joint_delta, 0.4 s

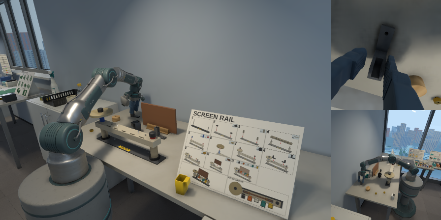R joints -35 59 53 17 66 -84, 602 489 44, -11 25 -96, -92 -39 0, 35. Torso joints 63. Base. Camera -81 -910 588, 55 77 -34, 80 -60 -7

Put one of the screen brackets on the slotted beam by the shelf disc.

R500501497500502501480 B500500500
